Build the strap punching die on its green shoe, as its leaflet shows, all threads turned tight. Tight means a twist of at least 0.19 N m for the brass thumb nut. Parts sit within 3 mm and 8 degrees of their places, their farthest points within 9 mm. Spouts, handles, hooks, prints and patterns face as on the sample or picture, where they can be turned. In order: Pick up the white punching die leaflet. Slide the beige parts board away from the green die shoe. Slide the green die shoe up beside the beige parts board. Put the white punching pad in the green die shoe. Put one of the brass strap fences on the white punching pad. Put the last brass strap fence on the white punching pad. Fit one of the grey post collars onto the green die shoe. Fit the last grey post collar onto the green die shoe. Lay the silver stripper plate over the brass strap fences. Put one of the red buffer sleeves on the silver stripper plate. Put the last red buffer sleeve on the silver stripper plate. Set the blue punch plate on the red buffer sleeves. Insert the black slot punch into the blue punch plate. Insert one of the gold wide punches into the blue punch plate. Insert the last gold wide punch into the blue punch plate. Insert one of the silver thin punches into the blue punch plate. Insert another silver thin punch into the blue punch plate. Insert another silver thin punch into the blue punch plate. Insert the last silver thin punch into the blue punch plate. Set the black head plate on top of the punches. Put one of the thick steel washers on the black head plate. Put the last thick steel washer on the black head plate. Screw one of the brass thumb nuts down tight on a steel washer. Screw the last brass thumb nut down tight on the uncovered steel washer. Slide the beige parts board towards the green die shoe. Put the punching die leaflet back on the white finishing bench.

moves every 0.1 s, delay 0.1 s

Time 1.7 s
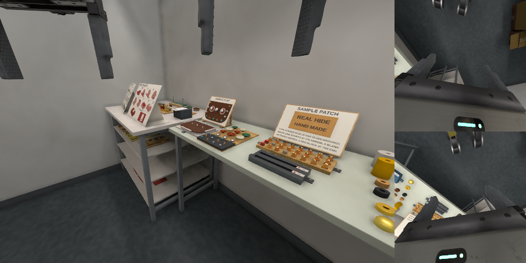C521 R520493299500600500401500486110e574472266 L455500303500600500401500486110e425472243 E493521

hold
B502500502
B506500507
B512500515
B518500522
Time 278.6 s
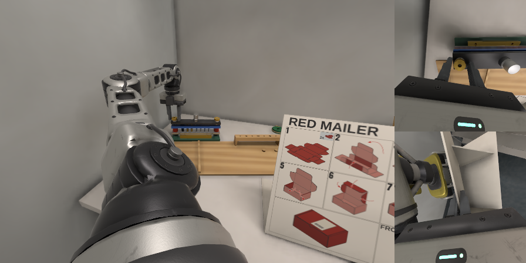C529 R558559215445582519583550526002e577504134 L473573414500600501599500488037e453523344 E574529

L500500500500445500500e500500499
L500500500500445500500
L500500500500444499500
L500500500500444500500
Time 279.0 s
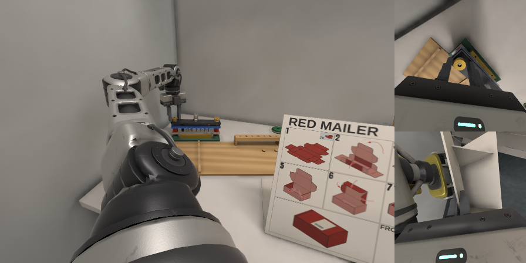C529 R558559215445582519583550526002e577504134 L473573414499600501576500565037e454522344 E574529

L500500500500444500500e500501499
L500500500500445500500
L500500500500445500500
L500500500500444500500
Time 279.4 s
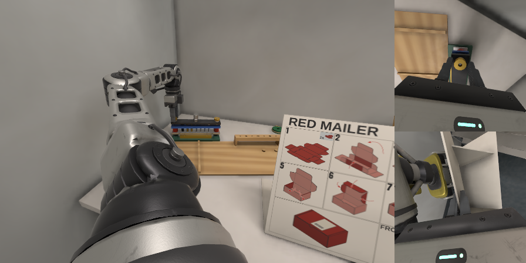C529 R558559215445582519583550526002e577504134 L473573414499600500505500600037e454522344 E574529

L499500500500444500500
L499500500500444499500e500499500
L500500500501448499500
L500500500500467500500
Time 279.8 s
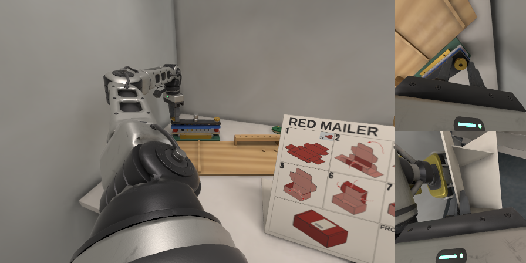C529 R558559215445582519583550526002e577504134 L473573414500600500430500572037e454521344 E574529

hold
L500500500500498500500
L500500500500500500463
hold
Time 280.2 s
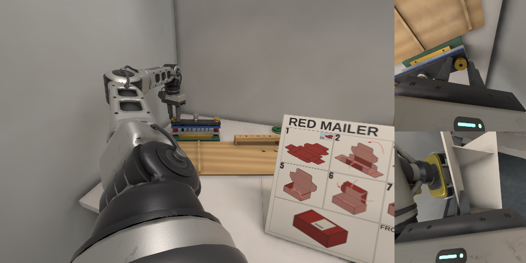C529 R558559215445582519583550526002e577504134 L473573414499600500417500556034e455520344 E574529

hold
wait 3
L501500500500523500500
L501500500500546500500
L501500500500555500500e499504501
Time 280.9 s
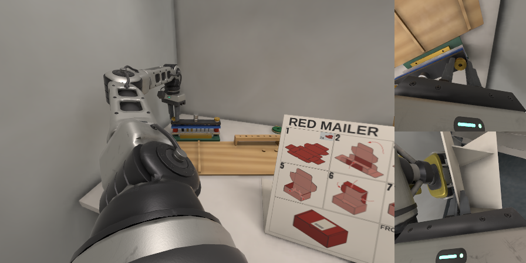C529 R558559215445582519583550526002e577504134 L473573414499600500425499566026e455520344 E574529

L501500500500556500500
L500500500500556500500
L500500500500556500500
L500500500500556500500
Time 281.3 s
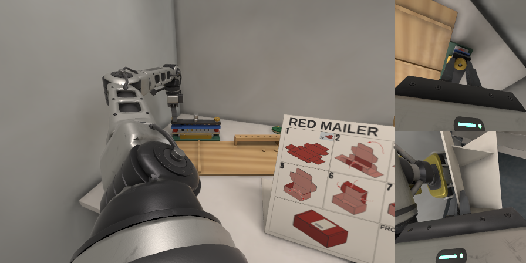C529 R558559215445582519583550526002e577504134 L473573414500600501496499600026e454521344 E574529

L501500500500556501500e500504502
L501500500500556501500
L501500501500556500500
L501500501500556500500
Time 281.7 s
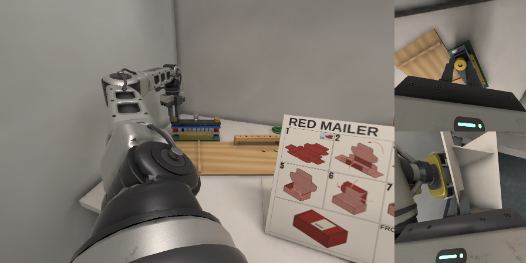C529 R558559215445582519583550526002e577504134 L473573414500600501571500570026e453522344 E574529

L501500501500555500500
L501500501500555501500
L501500501500556501500e500505500
L501500501500556500500
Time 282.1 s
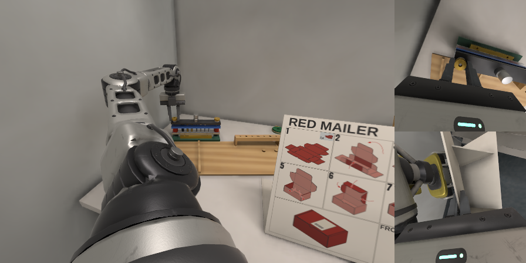C529 R558559215445582519583550526002e577504134 L473573414500600501600500496026e453522344 E574529

L501500501500556500500
L501500501500556500500
L502500501500556500500
L502500501500555500500
